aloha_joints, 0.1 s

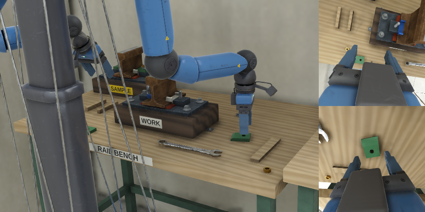R joints 21 -3 89 0 -86 -130, 388 -335 48, 0 0 -100, 95 31 0, 72. L joints -34 -48 142 -18 -68 38, 259 176 220, 52 1 -85, 2 -100 0, 80. Torso joints 812. Base. Camera -894 -942 631, 76 57 -33, 58 -81 -8
[-0.585, -0.835, 2.477, -0.323, -1.192, 0.658, 0.85, 0.374, -0.058, 1.556, 0.004, -1.497, -2.263, 0.76, 0.812, 0.000, 0.000, 0.000]

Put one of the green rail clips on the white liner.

[-0.584, -0.835, 2.477, -0.322, -1.192, 0.657, 0.85, 0.372, -0.056, 1.544, 0.004, -1.488, -2.261, 0.76, 0.812, 0.000, 0.000, 0.000]
